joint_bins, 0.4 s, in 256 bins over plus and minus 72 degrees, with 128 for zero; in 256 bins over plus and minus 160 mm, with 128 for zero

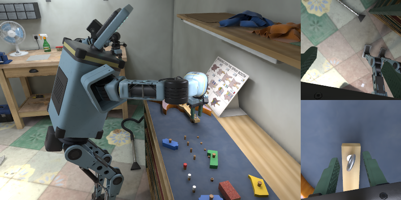R joints 130 59 -117 97 96 -77 127, 507 -380 74, 0 -1 -100, -100 3 0, 40. L joints 135 83 -96 121 -80 102 -142, 374 415 191, 1 0 -100, -2 -100 0, 110. Torso joints 433. Base. Camera -233 -1136 711, 45 77 -46, 86 -51 -2

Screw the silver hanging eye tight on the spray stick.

126 129 131 128 127 128 39 94 128 128 128 128 128 128 128 255 129 128 128 128
